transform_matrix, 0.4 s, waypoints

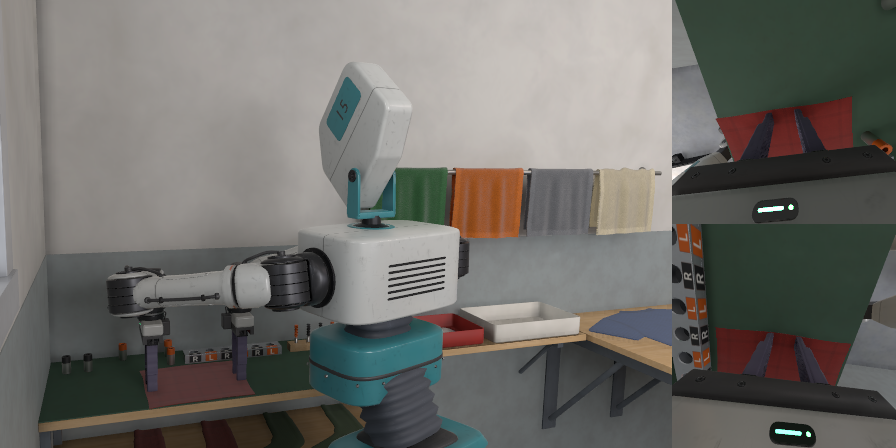R 474 71 14, 0 0 -100, -94 34 0, 40. L 544 281 14, 0 0 -100, 94 -34 0, 40. Base. Camera -870 913 609, 75 -65 -13, -65 -76 2
right matrix: -0.338 -0.941 0.001 0.474 -0.941 0.338 0.002 0.071 -0.002 0.000 -1.000 0.014; gripper: 0.040
left matrix: 0.339 0.941 0.003 0.544 0.941 -0.339 0.003 0.281 0.004 0.002 -1.000 0.014; gripper: 0.040
base: 0.000 0.000 0.000

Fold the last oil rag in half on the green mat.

right matrix: -0.339 -0.941 0.008 0.474 -0.941 0.339 0.000 0.071 -0.003 -0.008 -1.000 0.011; gripper: 0.034
left matrix: 0.340 0.940 0.003 0.544 0.940 -0.340 0.004 0.282 0.005 0.001 -1.000 0.011; gripper: 0.034
base: 0.000 0.000 0.001
